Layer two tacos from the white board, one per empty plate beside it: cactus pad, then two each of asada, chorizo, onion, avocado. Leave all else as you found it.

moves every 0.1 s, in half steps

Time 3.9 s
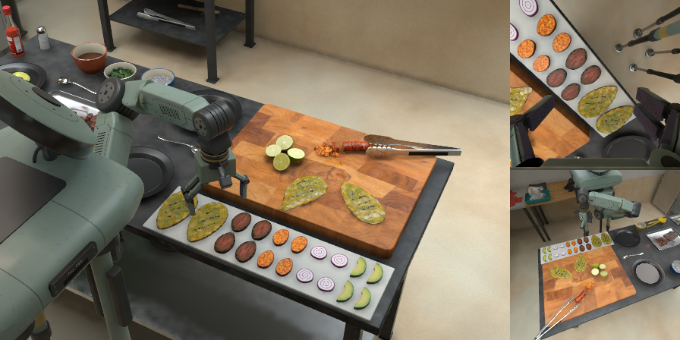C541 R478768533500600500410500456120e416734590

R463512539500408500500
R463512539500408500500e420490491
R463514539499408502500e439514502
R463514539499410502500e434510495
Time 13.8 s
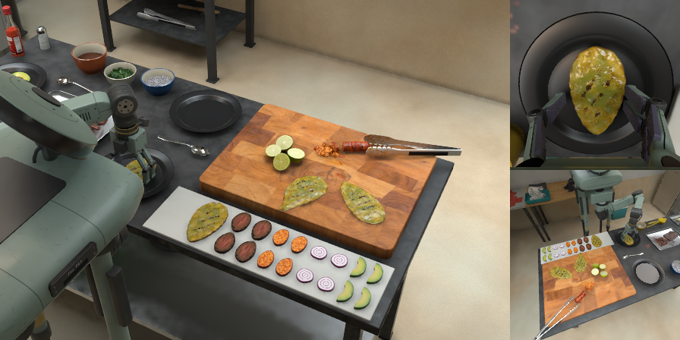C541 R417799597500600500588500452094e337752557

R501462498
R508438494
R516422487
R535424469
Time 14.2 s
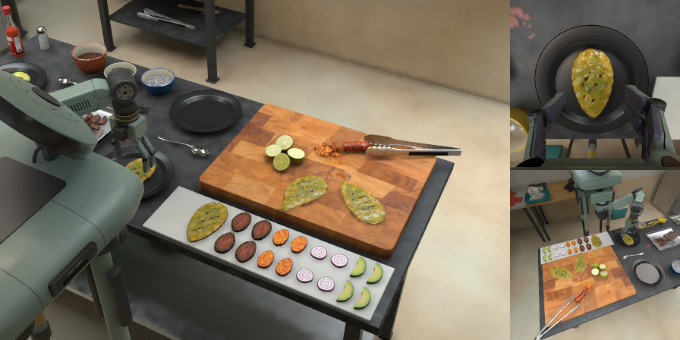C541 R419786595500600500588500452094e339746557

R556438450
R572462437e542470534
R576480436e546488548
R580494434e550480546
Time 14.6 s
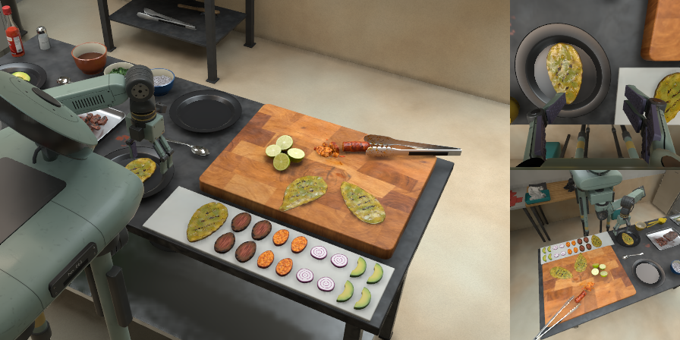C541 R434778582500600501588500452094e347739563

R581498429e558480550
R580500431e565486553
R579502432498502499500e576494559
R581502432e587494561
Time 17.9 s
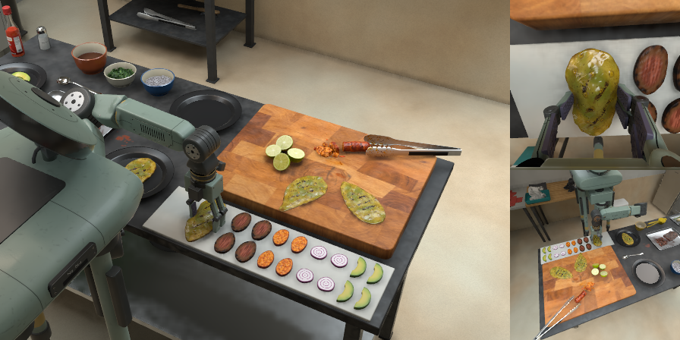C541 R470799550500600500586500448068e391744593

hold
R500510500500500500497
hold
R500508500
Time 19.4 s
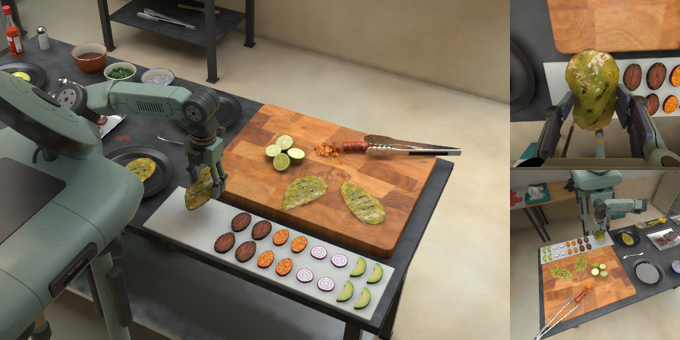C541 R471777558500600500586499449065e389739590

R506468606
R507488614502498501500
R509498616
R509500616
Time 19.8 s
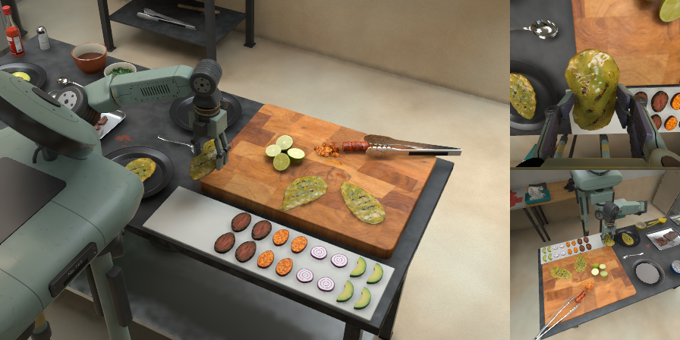C541 R473773584500600499587500450065e388742591

R509502616e505504504
R507502617e507490498
R507500614503498500500e516492500
R509500618
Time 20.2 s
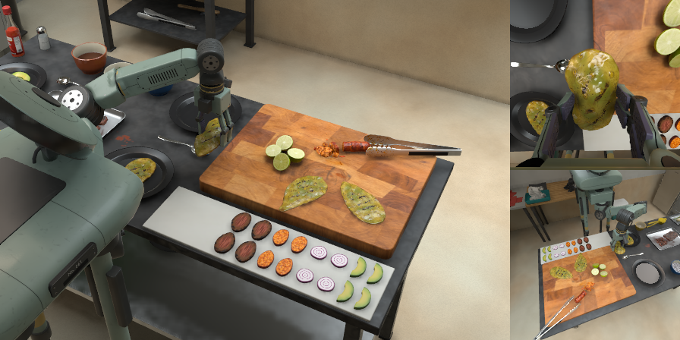C541 R474773605500600499587500450065e390742592

R509502616
R509502616503498500500
R507504617
R507508617
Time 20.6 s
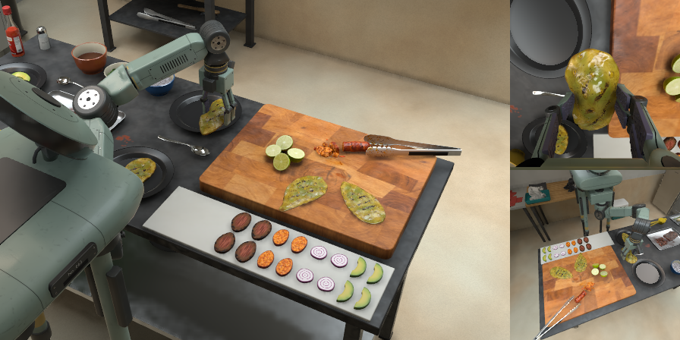C541 R476773633500600499587499451065e399743594

R507512614
R510516614
R509518608503498500500
R507518589
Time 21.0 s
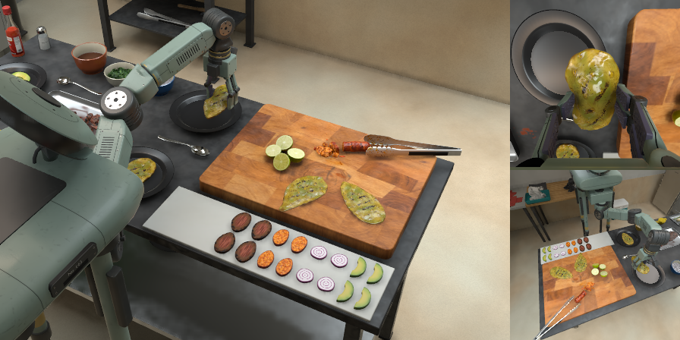C541 R477776653500600498588499452065e415745595

R504514568
R502508538
R503504515
hold
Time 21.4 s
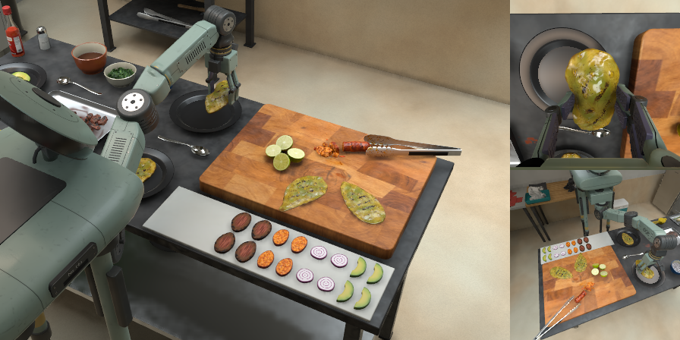C541 R478778662500600499588499452065e426747594

hold
R490508510
R478516518
R466528526
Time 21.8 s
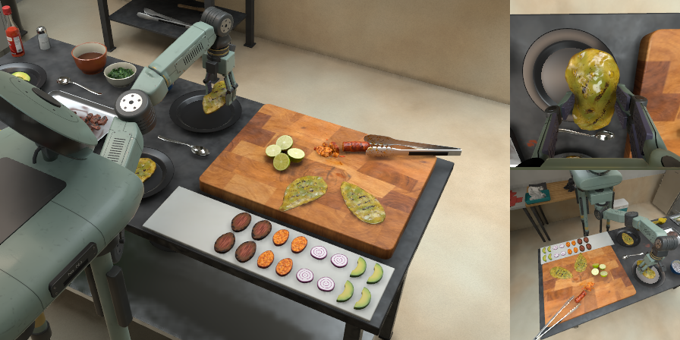C541 R476780664500600500588500452065e425747595

R459536531
R454548534
R454558534
R468558523
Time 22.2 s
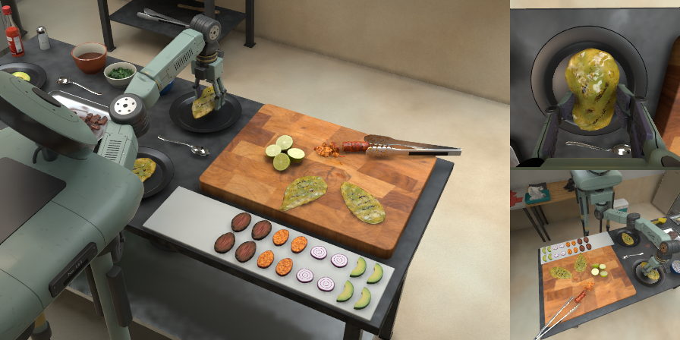C541 R466791671500600500588500452065e420752597

R481556513
R493542505
R499530502
R500514500
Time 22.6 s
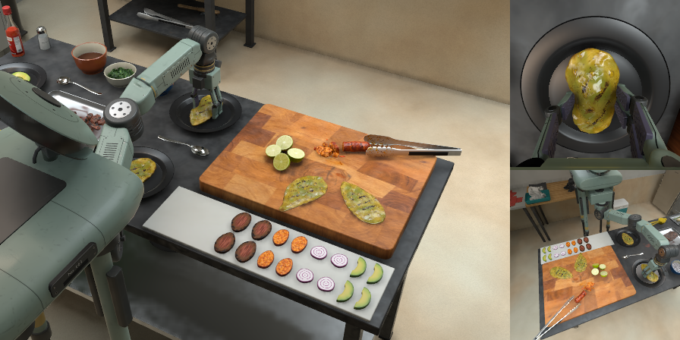C541 R464799672500600500588500452065e415757599

hold
hold
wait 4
R500500500500500500528
hold
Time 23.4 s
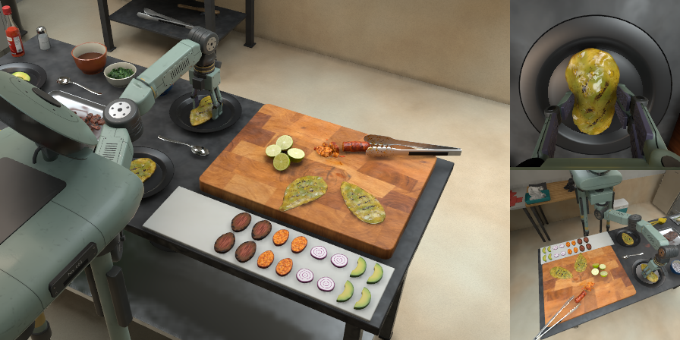C541 R464799672500600500588500452069e415757599

hold
hold
hold
hold
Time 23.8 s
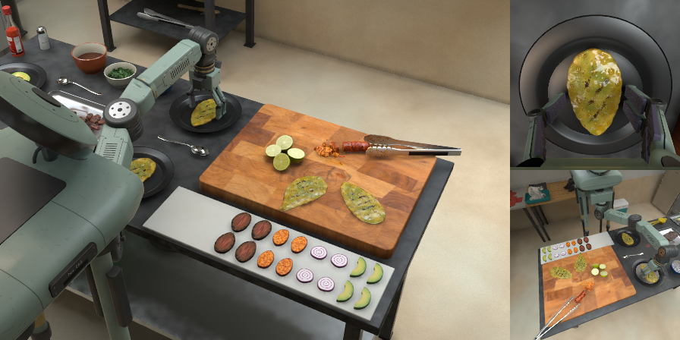C541 R464799672500600500588500452093e415757599

hold
hold
R500490500
R500470500
R500444497
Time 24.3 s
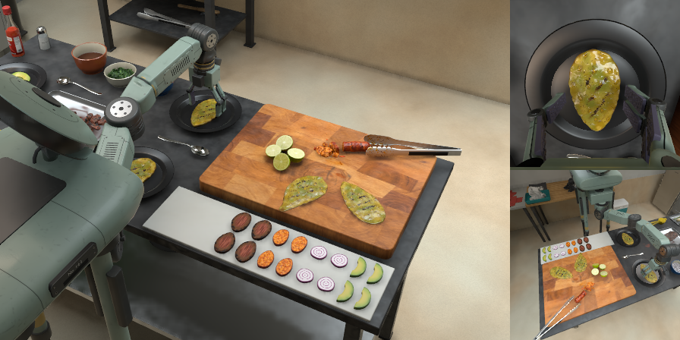C541 R464795672500600500588500452094e416756599

R500418490
R504404473
R507410444
R506430420
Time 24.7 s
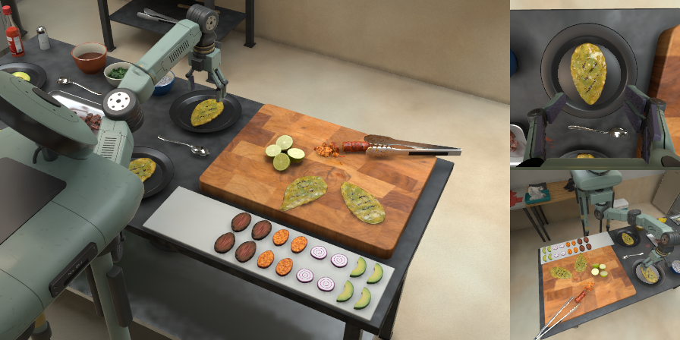C541 R465779666500600500588500452094e416747596

R508456398
R512480388
R513494384
R511500382
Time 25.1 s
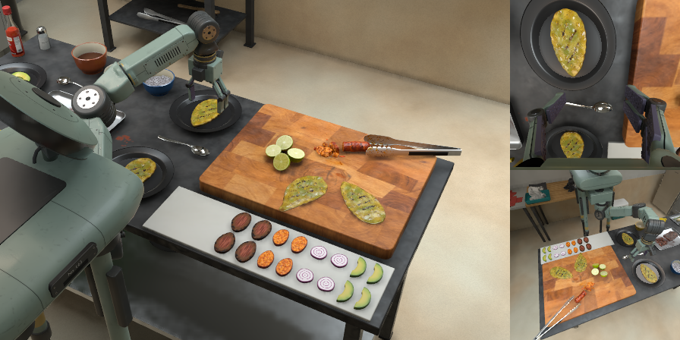C541 R468773641500600501588501452094e398743594

R511502385e449502492
R513502384e462500492
R512502381e468496492
R512500381e476492491
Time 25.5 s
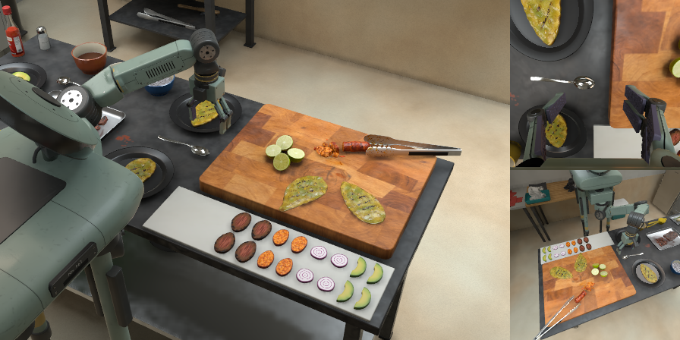C541 R470773620500600501588501452094e389742592

R512500381e484490492
R512502381e489488491
R512502381e495486491
R513500384497498500500e502482491
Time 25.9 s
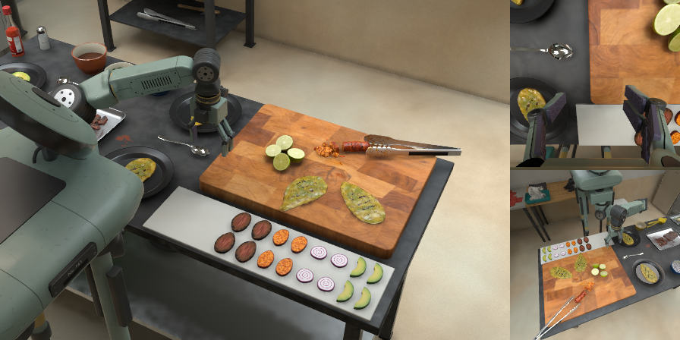C541 R473773592500600501588501452094e386739589

R513500384e509480492
R513502384
R514502379
R513502384e533486501
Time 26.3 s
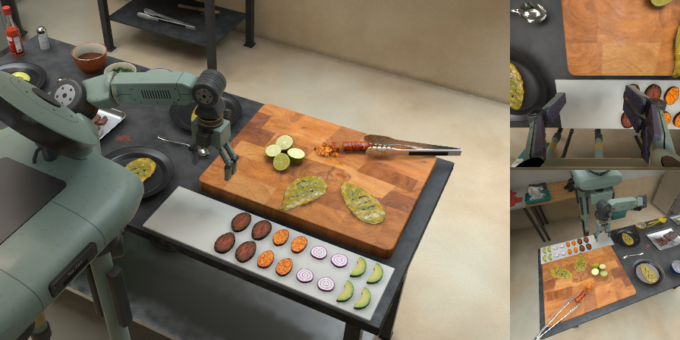C541 R475773568500600501588501453094e389734587

R512506381e548500511
R514512382e561508517
R514520385e573512518
R512526388e586520518
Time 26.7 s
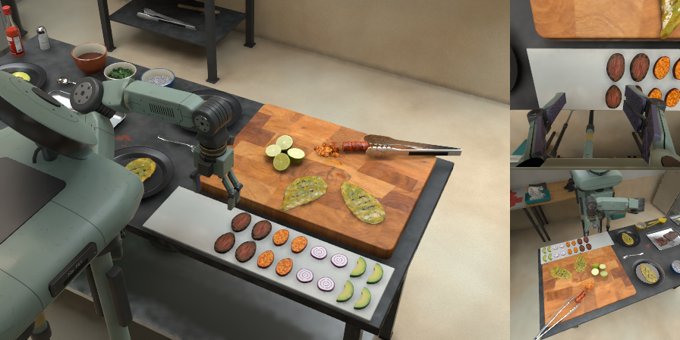C541 R477775547500600501588501453093e401734590

R512534391e588512510
R510536402e587516507
R509532420e576514502
R506524448e548506498
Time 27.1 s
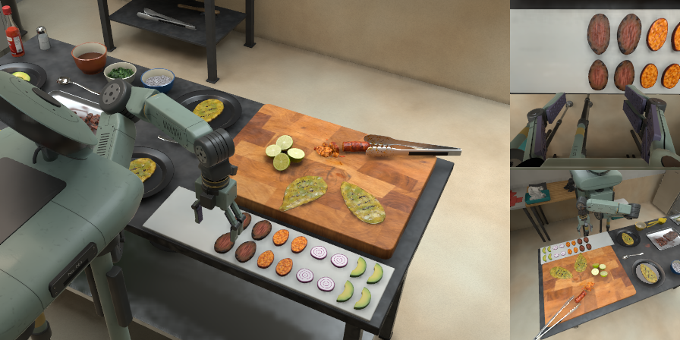C541 R480783525500600501588501453094e419736591

R502512476e520500498
hold
hold
hold
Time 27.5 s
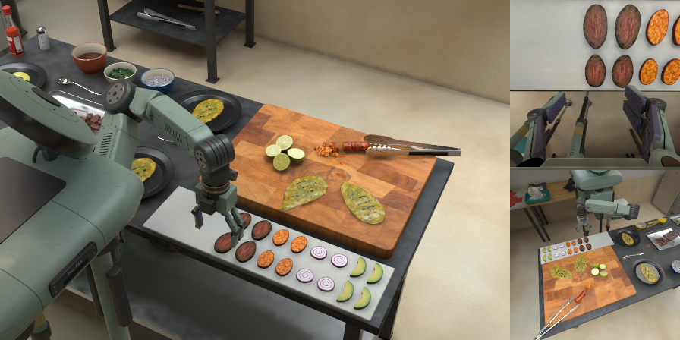C541 R480783524500600500588500453094e421736591

R498508499500500500460
R498516499500500500460
R497520497500502500460
R497520497500502500461
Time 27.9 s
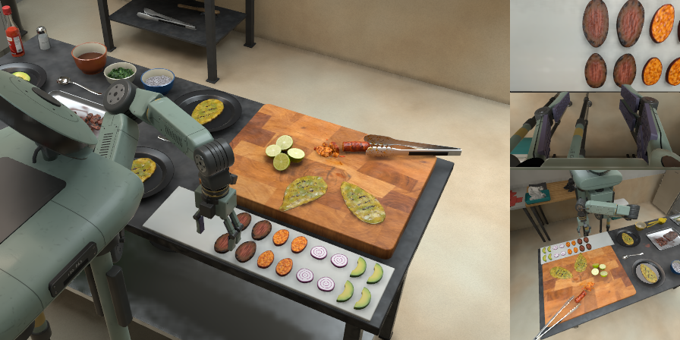C541 R479787523500600500588500452079e421737591

R497522497
R497522497
R497522500e506520508
R497520500e513532513
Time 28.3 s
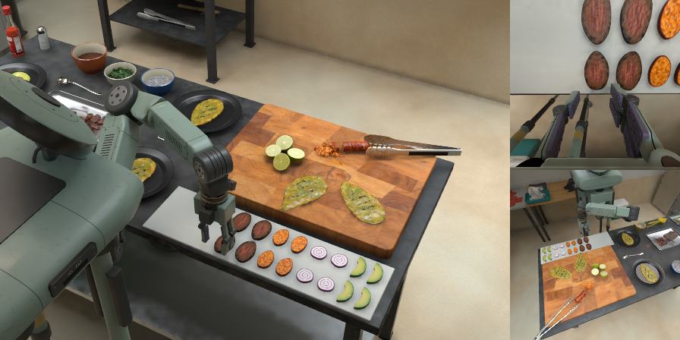C541 R479791523500600501588500452051e422739592

R498520499500502500500e515534513
R498520499e514530511
R500522500
R502522501
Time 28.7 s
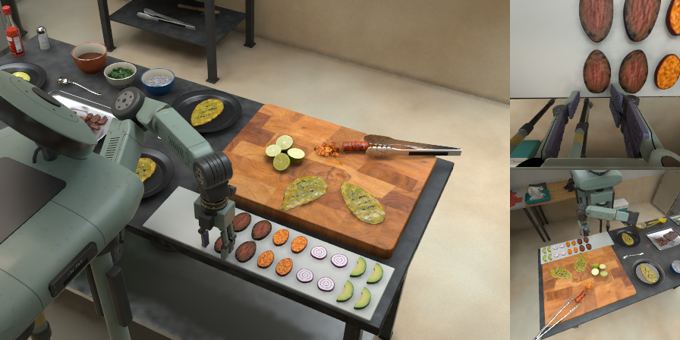C541 R478796523500600501587501451051e425745594

R505518507500502500500
R507512514
R509506518
R510502519
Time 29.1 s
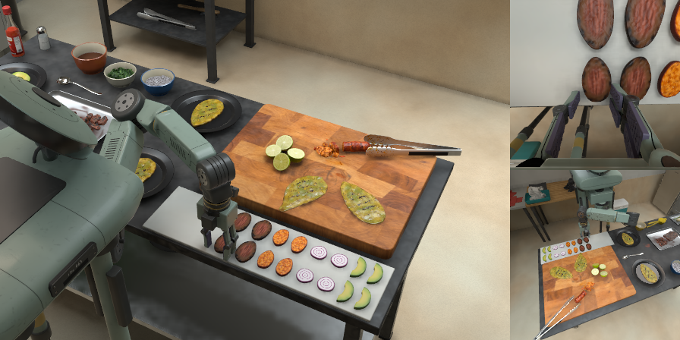C541 R480798526500600500587500451051e424747595

R512502517
R510502519
R510504519500502500500
R510506516
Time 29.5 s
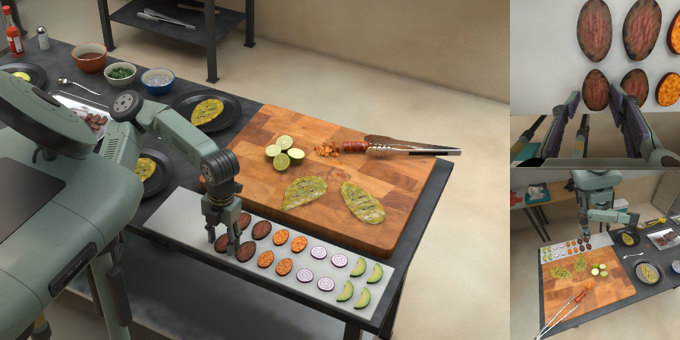C541 R482798529500600500586500450051e422748596

R507506511
hold
hold
R500506503500500500490
hold
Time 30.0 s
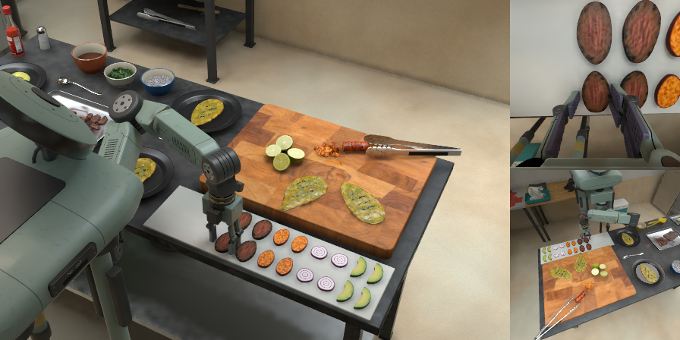C541 R483798530500600500586500450050e422749596

hold
hold
R500506500500500500496
hold
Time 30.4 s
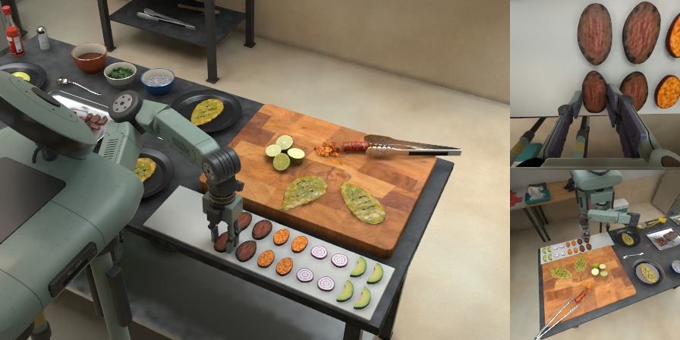C541 R483798530500600500586500450040e422749596

hold
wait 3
R501488498
R500468500
R492440506e491482495
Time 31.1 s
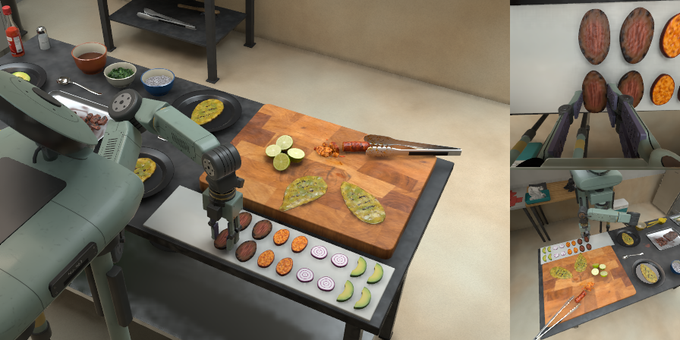C541 R483794530500600500586500450039e422747595

R482422516e478482495
R465426536e453490500
R448442553500498500500e428500503
R436464569e393498498
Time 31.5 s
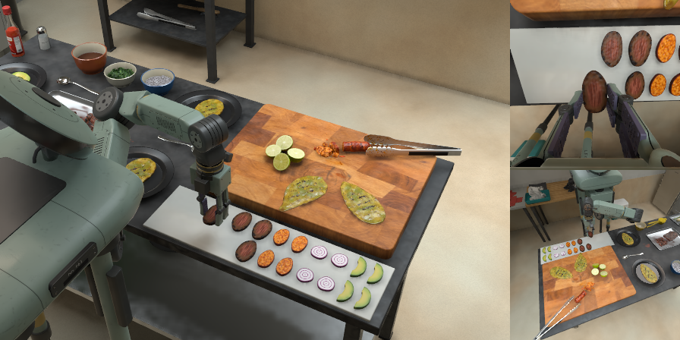C541 R475780539501600500587499450039e412746596

R428480575e371494487
R427492577e366496478
R425498576e367494463
R425500578502498501500e367490451
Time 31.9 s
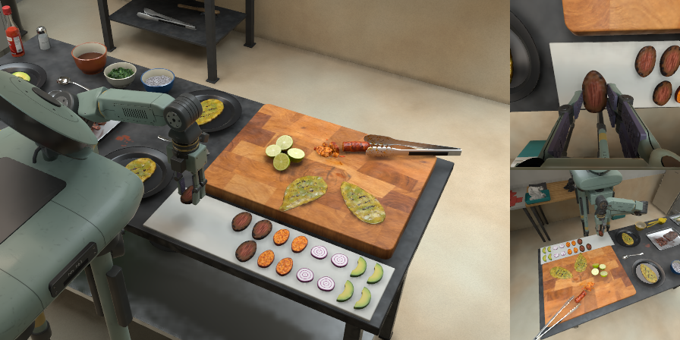C541 R461778553501600500587499451039e384745592

R427500577e378492444
R428500575e395500442
R428500575e406500438
R429500574e417494434
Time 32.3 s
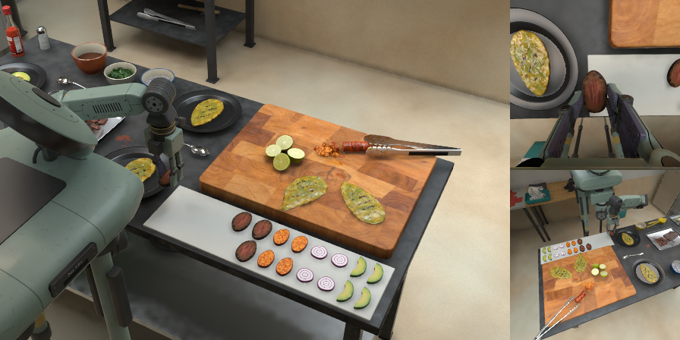C541 R446778569501600500587499451039e360745579

R433498569502498501500e432494441
R446500557e453504459
R459500544e470502470
R478500523e484496482
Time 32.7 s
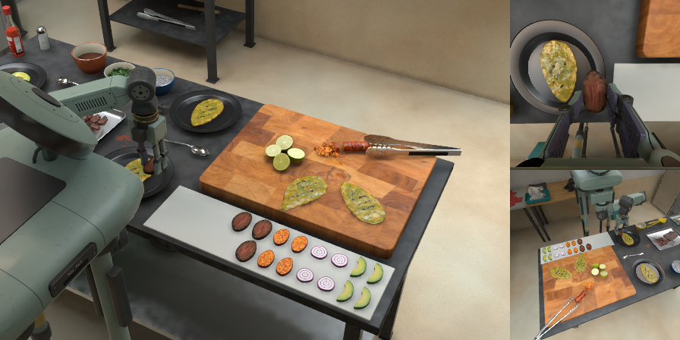C541 R434778581501600500588499452039e349746570

Re495492491
hold
hold
R489508504
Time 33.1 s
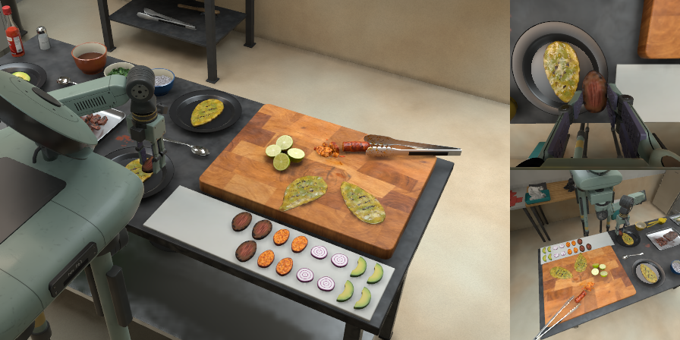C541 R433778582500600500588500452039e348745569

R472516508e473504473
R453526513e463502454
R442532514e455512448
R435540516e451514439
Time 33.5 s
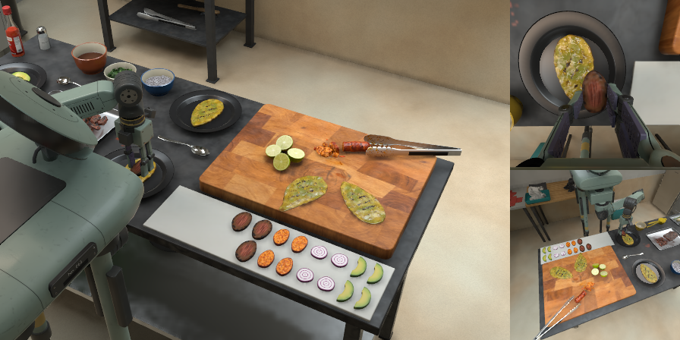C541 R423784585500600500588500452039e341747561

R436546518e456518440
R449550512e466526457
R467552509
R483544504
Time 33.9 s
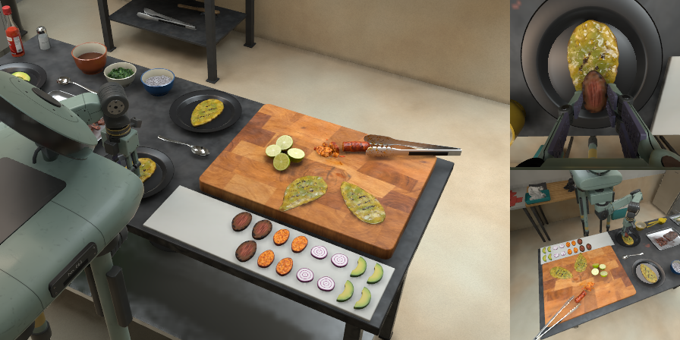C541 R413795588500600500588500452039e333752551

R494530501
R500514500
hold
hold
R500502500500500500511
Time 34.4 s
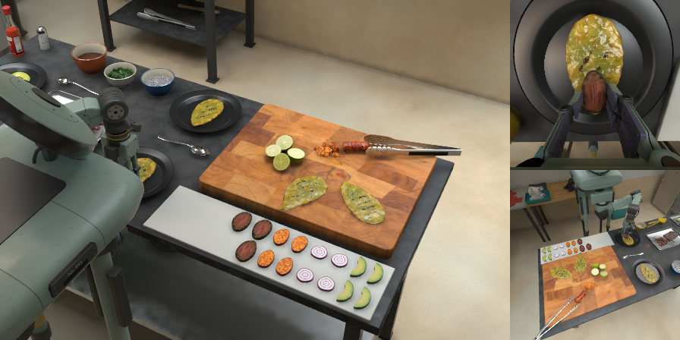C541 R413797588500600500588500452039e332754551

hold
hold
hold
hold
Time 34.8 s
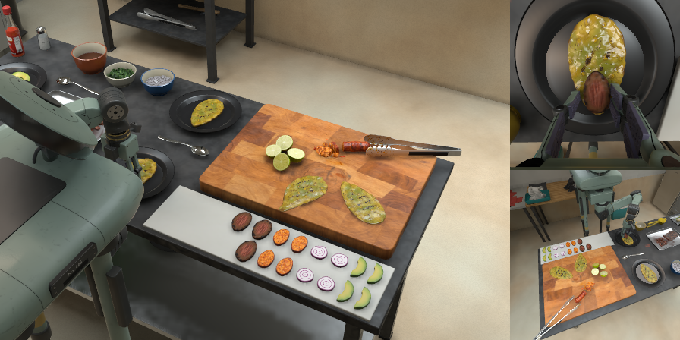C541 R413797588500600500588500452050e332755551

hold
R500492500
R500474500
R509452495
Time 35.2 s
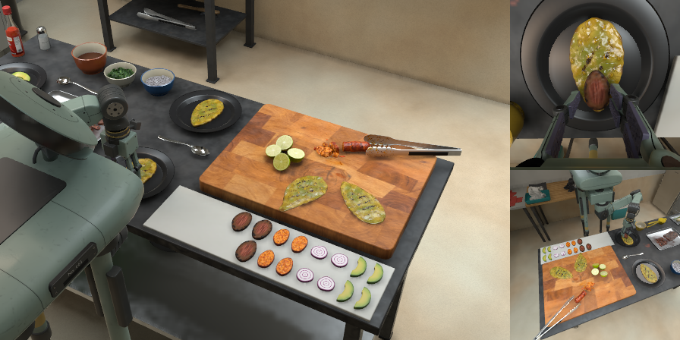C541 R413794588500600500588500452050e332754551

R527434486
R550436471
R572454456499500502500
R586476449e553448546
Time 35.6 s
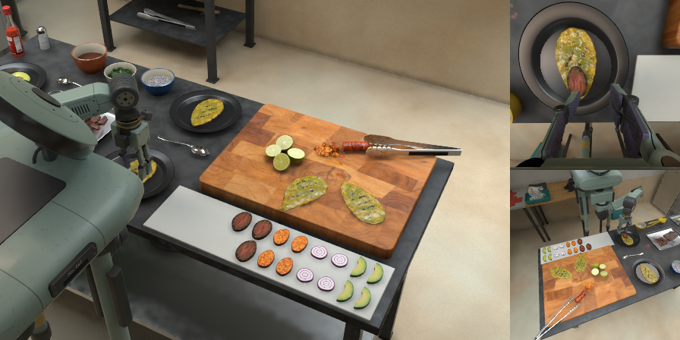C541 R422783582500600500588500452050e339743555

R594490445e561474568
R594498445e568478569
R592502444e575482569
R595502444e587484574
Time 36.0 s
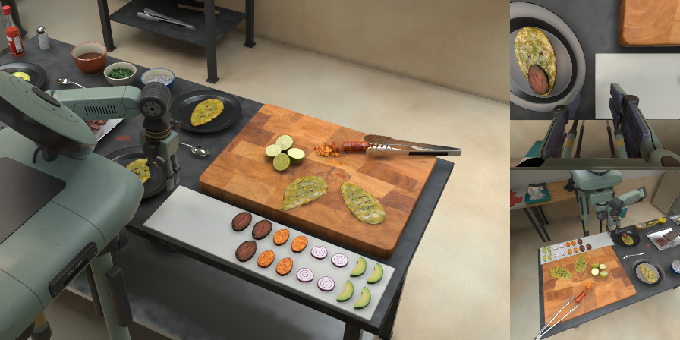C541 R444782569499600500588501452050e353737569

R591504445e597498577
R591504445e608504576
R594502445e616504567
R594502445e625506559
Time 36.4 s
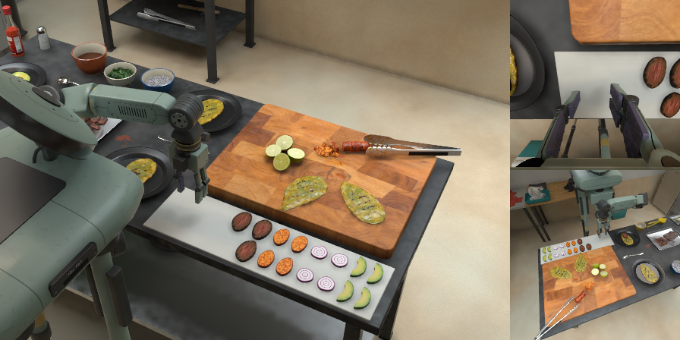C541 R461782559499600500588501452050e376736584

R594502445e632510551
R592502444e632512538
R588504446500502497500e632520528
R579504454e611512513
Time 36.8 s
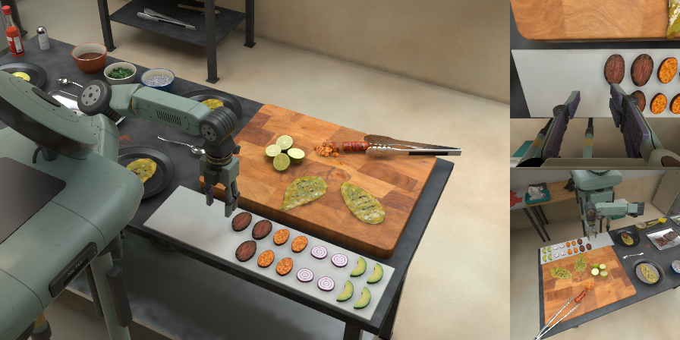C541 R483783546499600500587501451050e404738592

R562502465e578498499
R540500476
R519500490
hold
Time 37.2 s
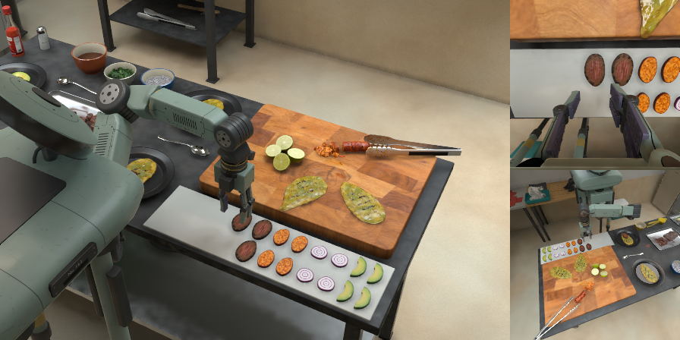C541 R490783542500600500587500451050e416737592

R499500502500500500500
hold
R500510500
R498528499
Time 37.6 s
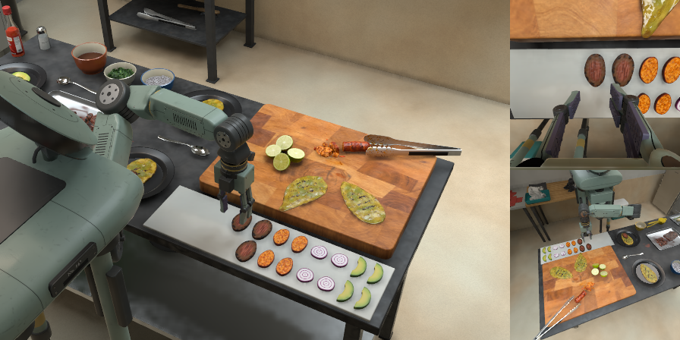C541 R490784542500600500587500451050e416737592

R496548499
R496562499500498500500
R502558510
R514540527500498500500
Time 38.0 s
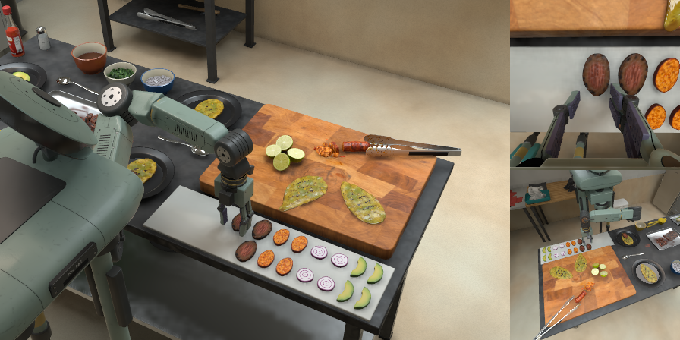C541 R489795542499600501588501452050e416741594

R521524538
R519514536
R512506523
R505504512
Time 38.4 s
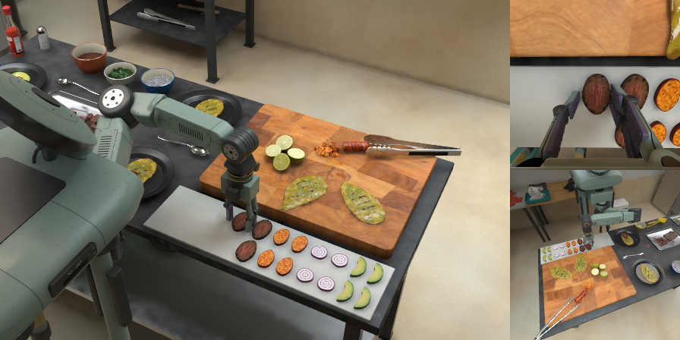C541 R493798549500600500588500452050e415743595

hold
R500504503500498500500
hold
R500504500500498500490
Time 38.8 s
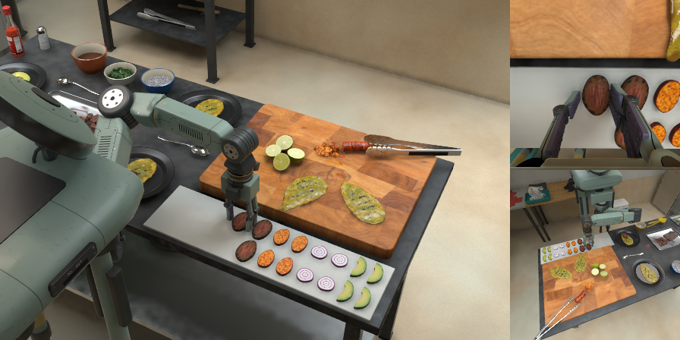C541 R493798549500600500588500453050e415744595

hold
R500502500500500500500
hold
R500504500500500500497
